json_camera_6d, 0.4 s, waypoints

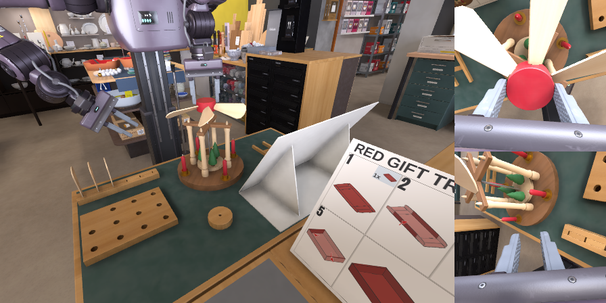R -298 -70 676, 67 44 60, -42 89 -18, 26. L -70 -169 704, 3 87 50, -98 12 -16, 63. Base. Camera 483, -3 -86 -50
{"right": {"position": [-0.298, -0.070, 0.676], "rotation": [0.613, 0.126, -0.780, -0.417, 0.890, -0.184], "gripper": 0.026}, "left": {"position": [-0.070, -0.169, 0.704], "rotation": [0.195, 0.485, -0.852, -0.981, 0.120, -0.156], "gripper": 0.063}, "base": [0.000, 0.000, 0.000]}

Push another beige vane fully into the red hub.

{"right": {"position": [-0.340, -0.043, 0.675], "rotation": [0.632, 0.325, -0.704, -0.681, 0.667, -0.303], "gripper": 0.026}, "left": {"position": [-0.069, -0.168, 0.704], "rotation": [0.474, 0.430, -0.768, -0.880, 0.259, -0.398], "gripper": 0.053}, "base": [0.000, 0.000, 0.000]}
